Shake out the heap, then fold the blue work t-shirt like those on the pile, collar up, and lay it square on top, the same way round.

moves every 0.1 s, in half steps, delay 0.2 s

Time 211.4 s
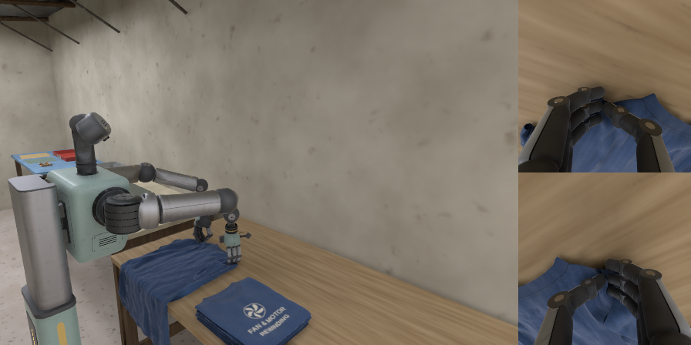C513 R472693605500600500536500407000t500494640i523508644m500511645r477508644e469595537 L427693659500600500588500452000t500503638i523493643m500490644r477492643e361595644

Rt500503500i500501501m500496500r500500501 Lt500500502i500500501m500503500r500500501
Rt500501500r500501501 L498506499t500503503i500498502m500502500r500498502
Rt500499501i500503501m500497500r500501501 Lt500504503i500497502m500501501r500497502
R501508498t500497502i500503502m500498500r500502501 Lt500504503
Rt500499501r500501501
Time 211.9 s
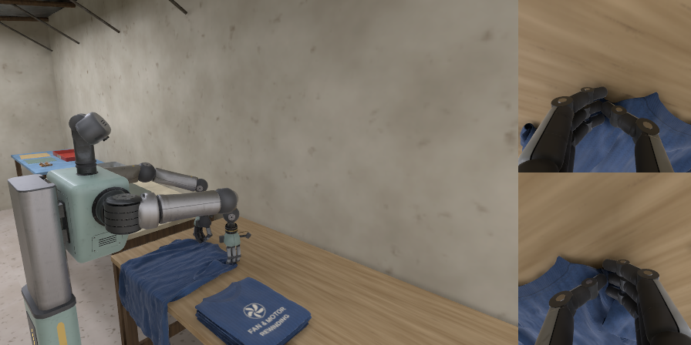C513 R472693605500600500536500407000t500494641i523507644m500511645r477508644e469595537 L427693659500600500588500452000t500505641i523494644m500490645r477494644e361595644

Rt500504499i500498500m500496499r500499500 Li500499501
R498506499t500508496i500495498m500494498r500496499 Lt500499500i500501500m500502500r500499501
Rt500513494i500492497m500491498r500494498 Lt500493497i500504499m500505499r500503500
Rt500513493m500490497r500494497 Lt500486493i500508497m500508498r500507498
Rt500513493r500495498 Lt500486493i500508497m500508497
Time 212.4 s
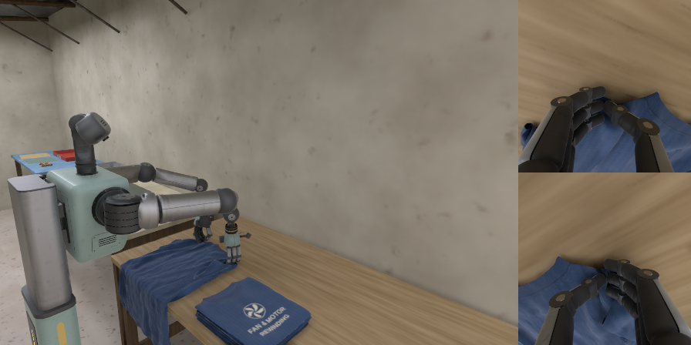C513 R472693605500600500536500407000t500493642i523506644m500511645r477507644e469595537 L427693660500600500588500452000t500507643i523493645m500492645r477494644e361595644

Rt500513493i500497499m500489497 Lm500509497r500505498
Rr500496499 Li500504499m500510497r500503499
L498506499t500488494
Lm500511497r500502500
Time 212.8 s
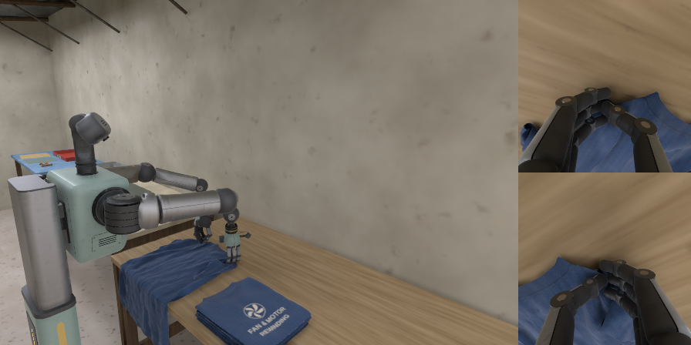C513 R472693605500600500536500407000t500494642i523501643m500511645r477504643e469595537 L428693659500600500588500452000t500503641i523501642m500491645r477500642e361595644

Rm500488497
Lt500488493i500501500m500512496
Lr500502499
Rt500514493m500488496 L496506498m500513496
L496500498
Rr500496499 L497492501m500512496
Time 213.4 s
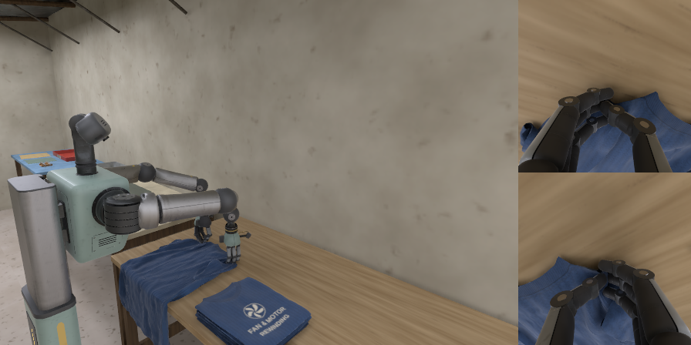C513 R472693605500600500536500407000t500494642i523501643m500511646r477503643e469595537 L428693659500600500588500452000t500502641i523503642m500490646r477503642e361595644

L497488501t500498498i500492503m500505498r500492503
Ri500498500 L500486500t500517502i500479504m500490499r500479504
Rm500487496 L501490498t500528504i500474504m500483500r500474504
L501494498t500528503i500474502m500480500r500474502
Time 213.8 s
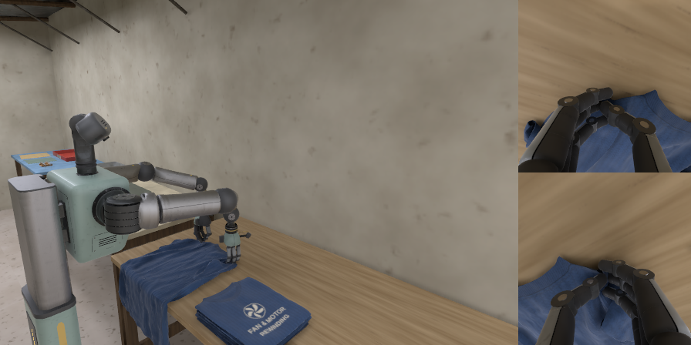C513 R472693605500600500536500407000t500495642i523501643m500511646r477503644e469594537 L427690660500600500588500452000t500505642i523496644m500489646r477496644e360593644

Rt500514492r500496498 Li500482501r500482501e505490498
L498500499m500493500
hold
hold
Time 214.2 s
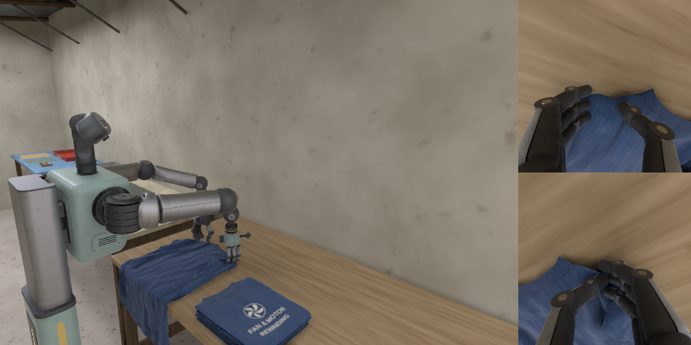C513 R472693605500600500536500407000t500495642i523500643m500511646r477502644e469594537 L427689659500600500588500452043t500531645i523471647m500470646r477470646e361592644

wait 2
L497502496t500502500i500498500m500498500r500498500
L496506494
L495508491m500498500
L493508490
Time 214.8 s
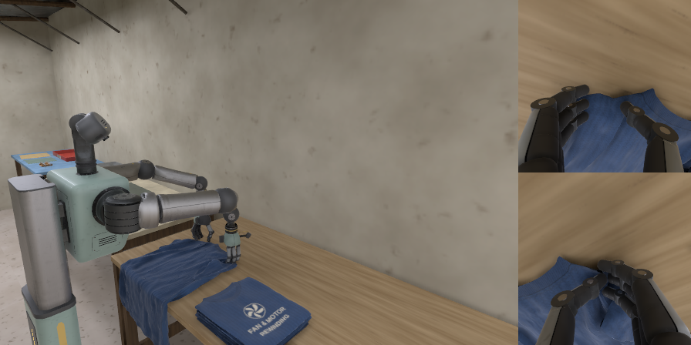C513 R472693605500600500536500407000t500495642i523500643m500511646r477502644e469594537 L427690659500600500588500452047t500533645i523468647m500469646r477468646e360592645

L493508490
L493508490
L493508490
L493508490
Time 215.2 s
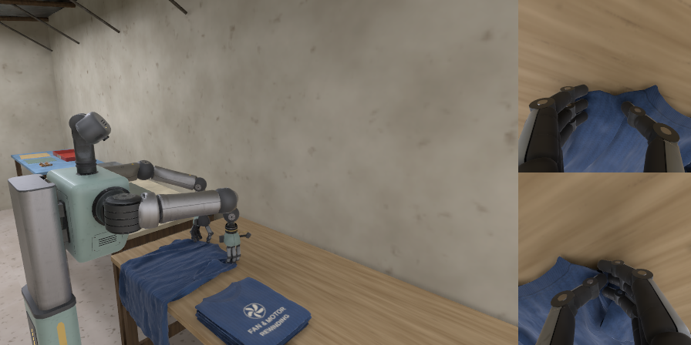C513 R472693605500600500536500407000t500495642i523500643m500511646r477502644e469594537 L426691657500600500588500452049t500534645i523468647m500467646r477467646e359592645

L495508491499502502500
L496504494
L497502496500500500500
L498502499
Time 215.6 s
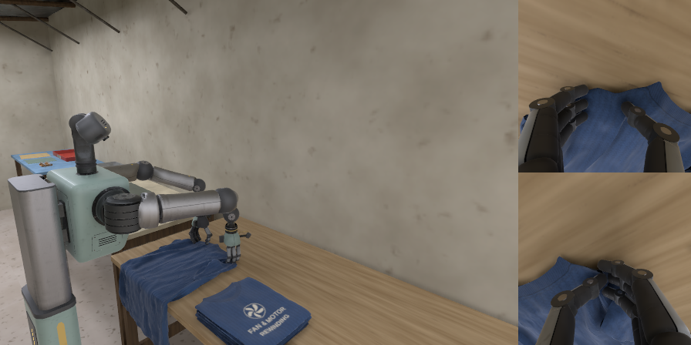C513 R472693605500600500536500407000t500495642i523500643m500511646r477502644e469594537 L425692656500600500587500451049t500534645i523468647m500467646r477467646e359593645

hold
hold
L500504500
L500506500r500499500
Lr500499501
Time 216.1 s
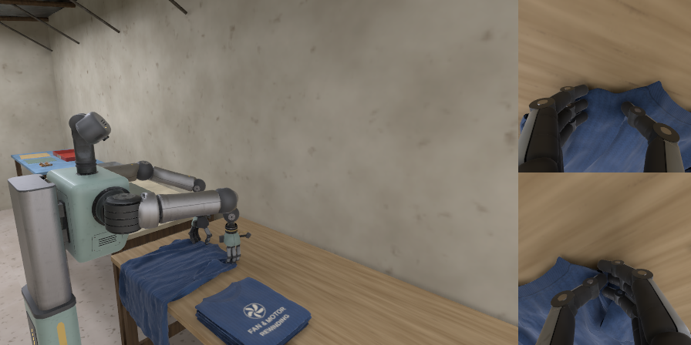C513 R472693605500600500536500407000t500495642i523500643m500511646r477502644e469594537 L425692656500600500587500452049t500534645i523468647m500467646r477468646e358593646

L498508499m500499501
Lr500499501
Li500501500
Lm500501500r500500501
Lt500492498i500504499m500504499r500504499
Lt500485497i500508499m500508499r500508499
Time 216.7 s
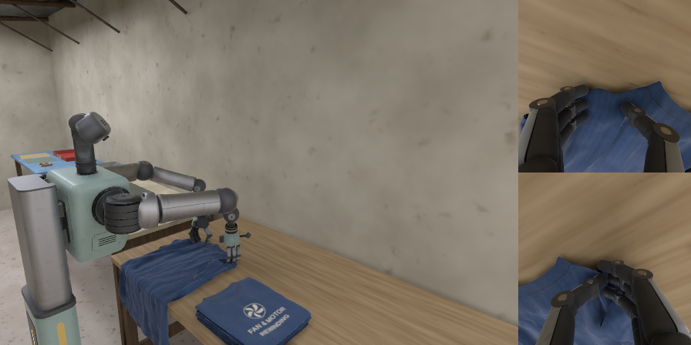C513 R472693605500600500536500407000t500495642i523500643m500511646r477502644e469594537 L425692656499600500587501452049t500534645i523468647m500467647r477468647e359593645

Lt500481495i500510498m500510498r500510498
L501508498t500482495i500510498m500511498r500511498
Lt500489497i500508499m500509499r500509499
Lt500495500
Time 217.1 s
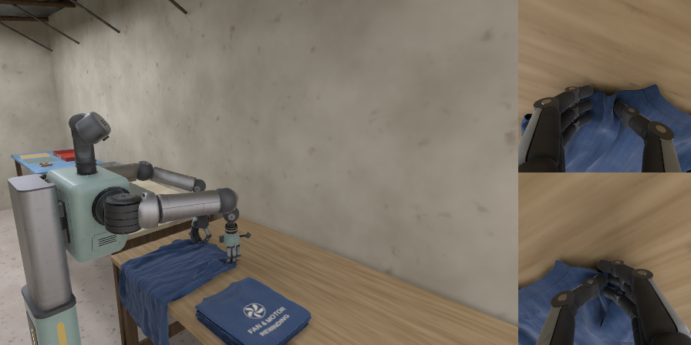C513 R472693605500600500536500407000t500495642i523500643m500511646r477502644e469594537 L425693656499600500587501452023t500518641i523478645m500477644r477477644e359593645

Ri500499499 Lt500500502m500503501r500503501
L500506500t500503503i500501501m500500502
L500508500t500503502i500500501
Lt500503502r500500501
Lt500503502r500499502
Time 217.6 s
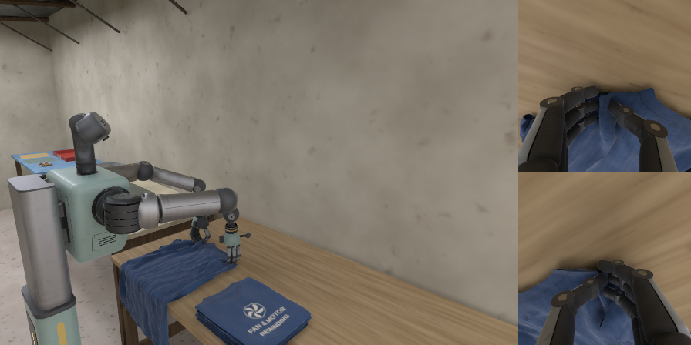C513 R472693605500600500536500407000t500495642i523499642m500511646r477502644e469594537 L425693656499600500587501452017t500517643i523482645m500482645r477482645e359593645

L501508498t500503501i500499500
Lt500505501i500497501m500497501r500497501
Lt500506501i500496501m500495501r500496501
L498508499t500506501i500496501r500495501
Lt500505501m500495501
Lt500503501i500499500m500496502r500496502
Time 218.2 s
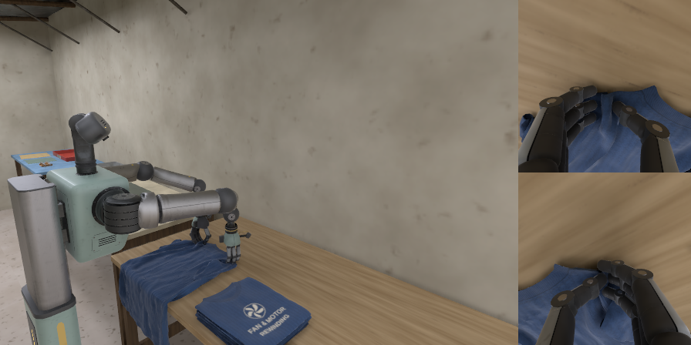C513 R472693605500600500536500407000t500495642i523499642m500511646r477502644e469594537 L425693656500600500587500451024t500522644i523479646m500480645r477481645e359593645

Lt500500501m500497501r500497501
Lt500493498i500504499m500501500r500501500
L497508501t500487495i500507498m500505499r500504499
Lt500484494i500509498m500507499r500506499
Lt500484494i500509498m500508499r500508499
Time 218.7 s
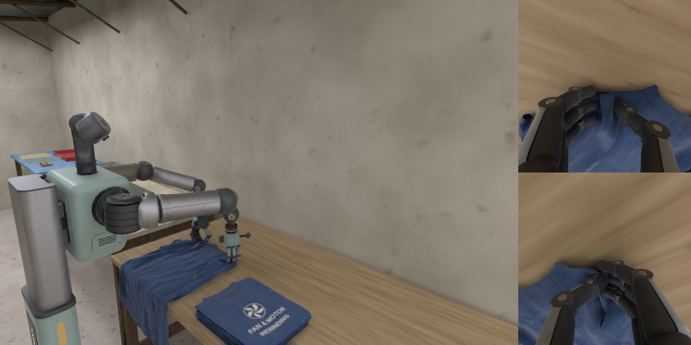C513 R472693605500600500536500407000t500495642i523499642m500511646r477502644e469594537 L425693656500600500587500452019t500518643i523481646m500481645r477482645e358593645

Lt500488495i500507498m500507498r500508498
L501506498t500490497i500507499m500506499r500507499
Li500505499m500506499r500505499
L500508500t500495499i500503500
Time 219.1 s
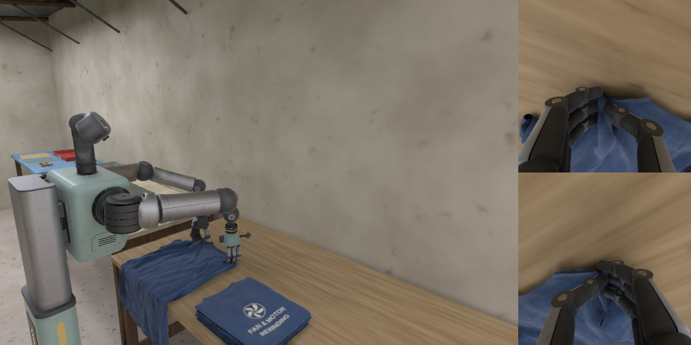C513 R472693605500600500536500407000t500495642i523499642m500511646r477502644e469594537 L425693656500600500587500451002t500506639i523490644m500487644r477490643e358593645

L498508499t500497500m500505500r500501501
Lt500493498i500503500m500507499r500502500
hold
Lt500490496i500504499m500509498r500504499
Lt500489495i500505499m500510498r500505499
L498508499r500505499
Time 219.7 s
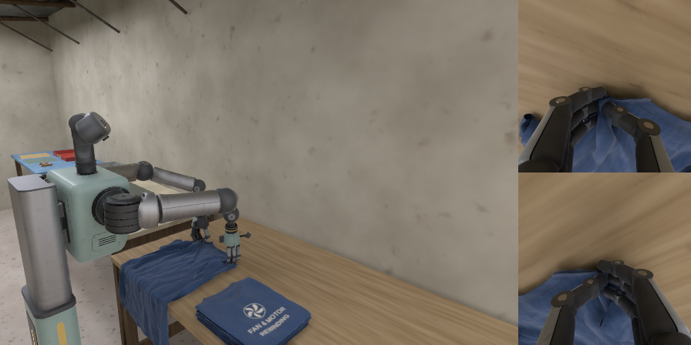C513 R472693605500600500536500407000t500494642i523499642m500511646r477502643e469594537 L425693656500600500587500452001t500506641i523493644m500487645r477492644e358593645

Lm500511497
L498508499t500488494i500504498m500512497r500504499
hold
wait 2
Lm500513496r500503499
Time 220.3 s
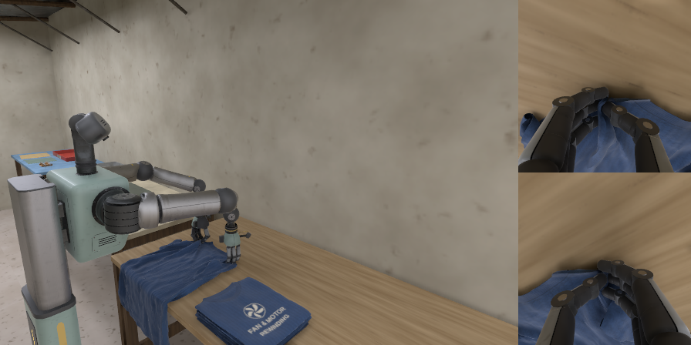C513 R472693605500600500536500407000t500494642i523499642m500511646r477502643e469594537 L425693656500600500587500452001t500505641i523497643m500487646r477497644e358593646

R501506498 L500506500i500503499
R503500504501500498500 L504500502501500498500
R505492509504498495500 L507492503503502495500
R509482518505498494500 L513482506505502494500t500488494
R514476522508498493500m500486495 L518476508508502493500t500488494r500503499
R517484526510498489500 L523484513510502489500i500502500
R521494525510496489500t500513493 L522492519510502487500
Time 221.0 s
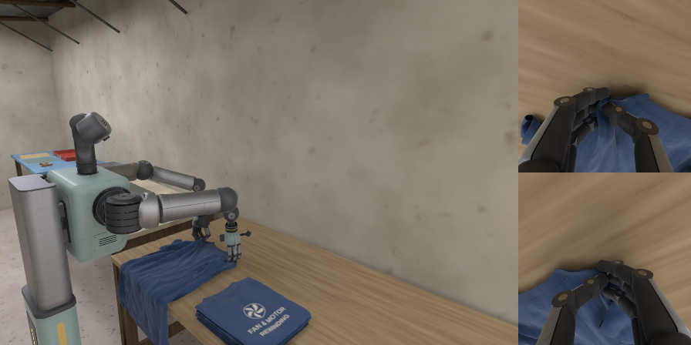C513 R474690608503600503537501407000t500496642i523499642m500512647r477502643e469592538 L427690657503600503587499450000t500504641i523498643m500486647r477497643e358591646

R524498529512496488500 L525496523511502490500t500488493m500515495
R527498528512496488500i500499500 L524498524511502490500i500502499r500503499
R527500526511496490500r500497499 L525500523511502490500
R527500528510496489500t500513493 L525500523511502490500t500487493i500502499
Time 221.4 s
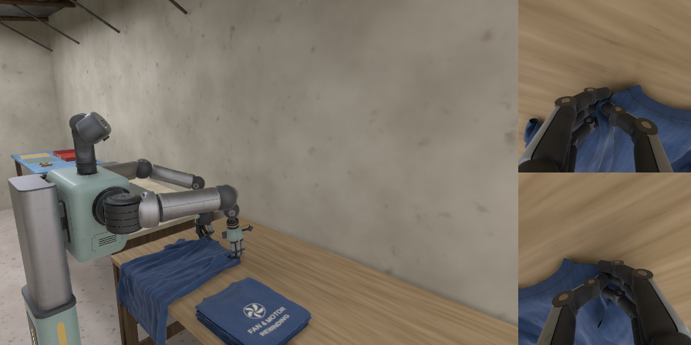C513 R479688614511599511540505409000t500496642i523499642m500512647r477501643e469592538 L433688662511599511586496449000t500504641i523499643m500486647r477498643e357591646

R525500527510498489500 L527500523511502490500
R525500527510496489500m500485495r500497499 L526500525510502489500
R527500526509496491500i500499500 L526500525509502491500r500503499
R527502528509496491500t500513492m500484494 L526500525511502492500
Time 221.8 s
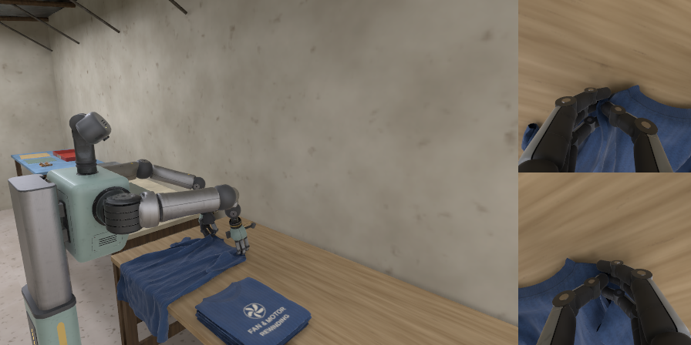C513 R485688620519597518543508410000t500497642i523498642m500513647r477501643e468592539 L439688667518597518585494447000t500504642i523500643m500486647r477499643e358591646

R525502527509498491500r500497499 L526500525511502492500
R524502524508498493500t500514492 L524502524508502493500
R519502520507498494500 L519502520505500494500
R513502515504498495500 L514502513504500495500
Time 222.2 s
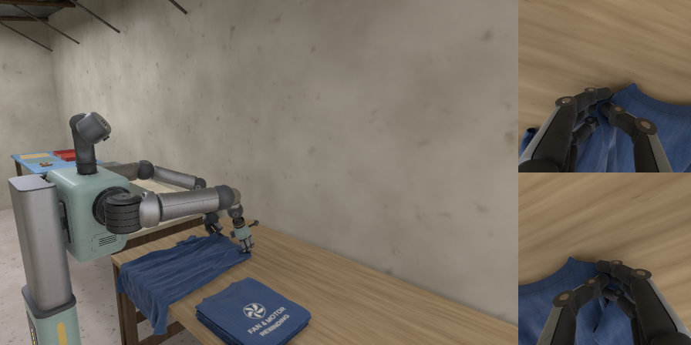C513 R491688627525594524546510412000t500497642i523497642m500512647r477500643e466593541 L445688673524594524583493445000t500504642i523500643m500486647r477499643e360592645

L505500504
hold
R499500497
hold
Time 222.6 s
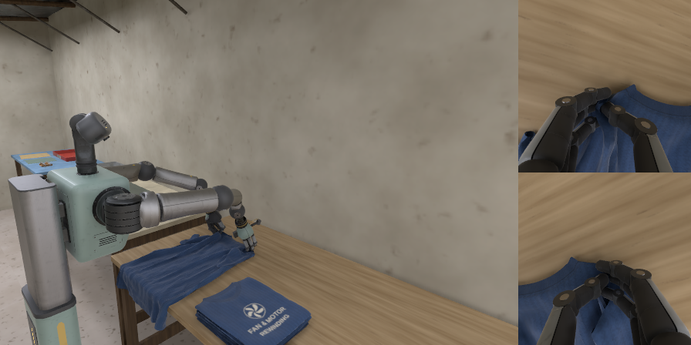C513 R494688629526593526547511413000t500497642i523497642m500513647r477499643e465594542 L447688676526593526583492445000t500503642i523500643m500486647r477499643e361593644

hold
hold
hold
hold
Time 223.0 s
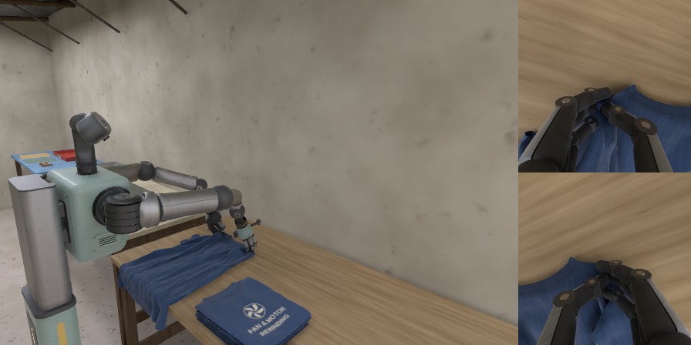C513 R494688629527593526547511413000t500497642i523497642m500513647r477499643e465594542 L447688676526593526583492445000t500503642i523500643m500486647r477499643e361593644

hold
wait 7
B504500500
B513500500
B523500500
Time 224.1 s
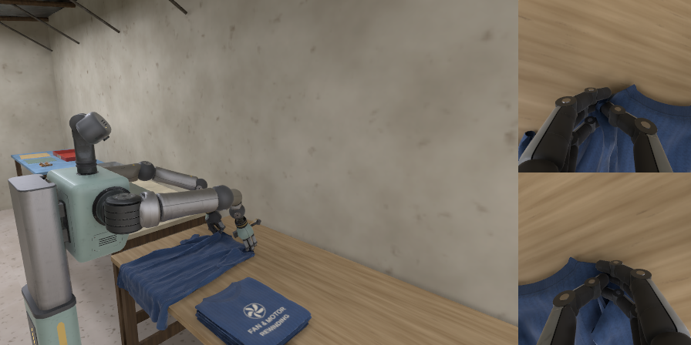C513 R494688629527593526547511413000t500497642i523497642m500513647r477499643e466594543 L447688676526593526583492445000t500503642i523500643m500486647r477499643e361593645

B532500501
B539500501
B543500501
B545500501
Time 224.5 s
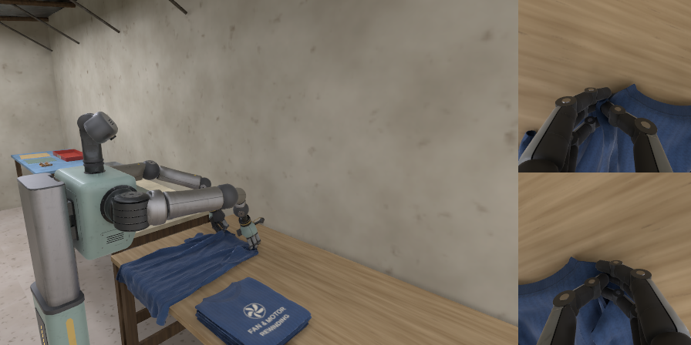C513 R502688637527593526547511413000t500497642i523497642m500513647r477499643e474594552 L455688684526593526583492445000t500503642i523500643m500486647r477499643e370593654

B546500501
B543500500
B538500500
B531500501
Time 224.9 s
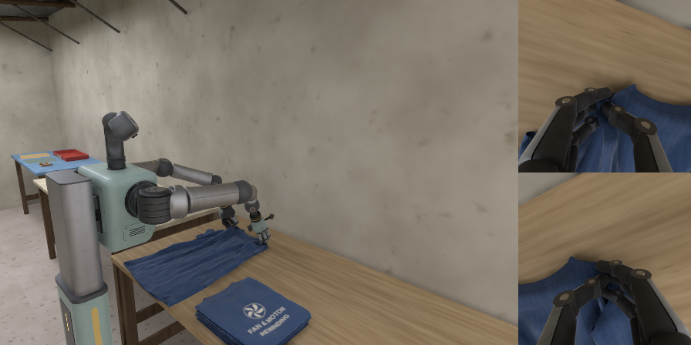C513 R515688651526593526548511413000t500497642i523497642m500513647r477499643e488594566 L468688698526593526583492445000t500503642i523500643m500486647r477499643e383593667

B523500501
B513500500
hold
hold
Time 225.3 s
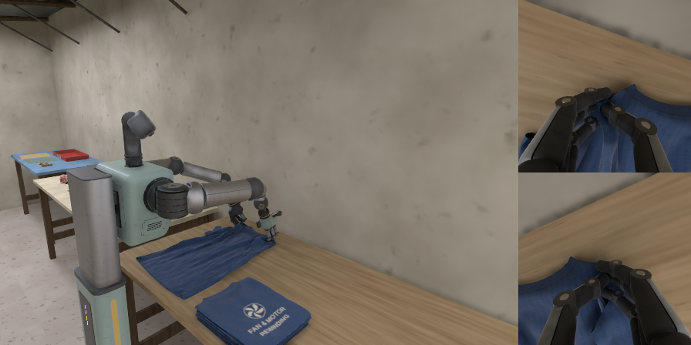C513 R524688661526593526548511413000t500497642i523497642m500513647r477499643e496593573 L477688707526593526583492445000t500503642i523500643m500486647r477499643e390593675

L497498496
Lm500516494
hold
hold
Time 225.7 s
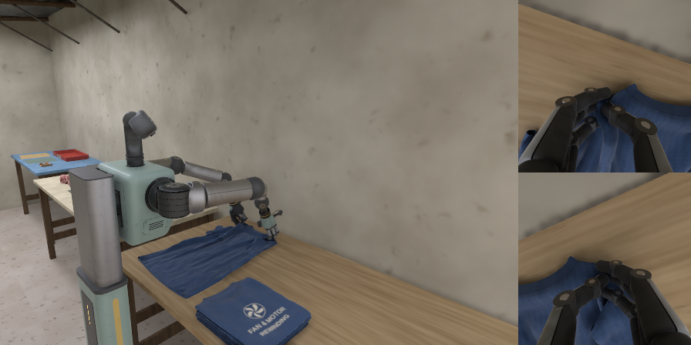C513 R524688660527593526548511413000t500497642i523497642m500513647r477499643e496593573 L477688706526593526583492445000t500503642i523500643m500486647r477500643e390593675

hold
hold
hold
L498502499
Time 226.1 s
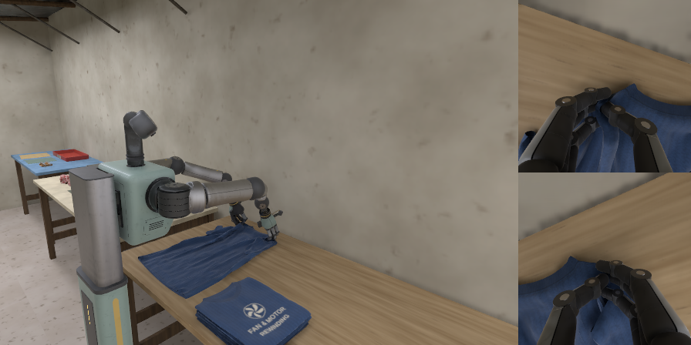C513 R524688660526593526548511413000t500497642i523497642m500513647r477499643e496593573 L477688707526593526583492445000t500503642i523500643m500486647r477500643e390593675

R500506496 L497506501
R502510496m500484494 L496510500
R503510495t500504497i500508502m500492496r500506501 L496510500t500497497i500494502m500508497r500494501
R502508496t500485502i500521504m500507499r500521504 L495506502t500515502i500480504m500494499r500480503
Rt500473503i500531504m500517499r500523503 L495504502t500527503i500476503m500485499r500477503
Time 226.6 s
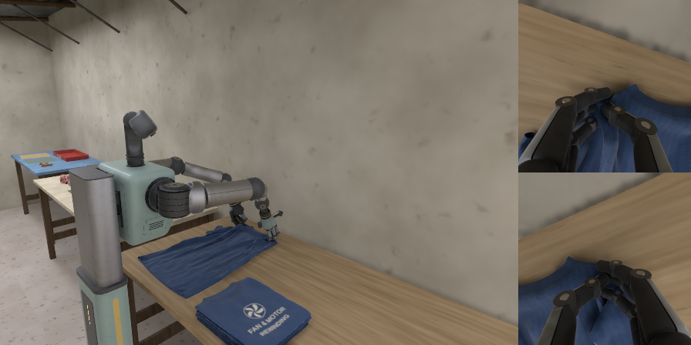C513 R524689660526593526548511413000t500497642i523498642m500513647r477499643e496594573 L477689707526593526583492445000t500504642i523500643m500486647r477499643e390594675

R500502496t500470503m500519500r500525503 Lt500528503i500477502m500482500r500478502
R500500496t500480501i500515501m500513500r500516501 L497500501t500519502i500485501m500488500r500485501
Rt500491500m500505500r500512500 L497500501
R500502496t500497500i500503500r500509500 L496500500t500503500
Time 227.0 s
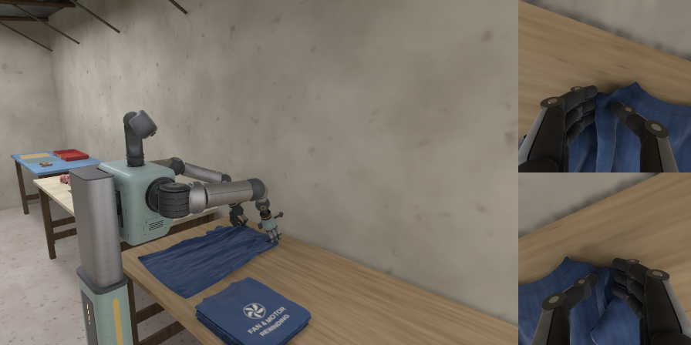C513 R525690660526593526548511413037t500473645i523526647m500528647r477523646e496594573 L476690707526593526583492445037t500527645i523475646m500472647r477476646e390594675

R502500496r500508500 L496498500
R502496496 L497496501
R502494496r500505501 L497494501
R500488496r500501501 L497488501
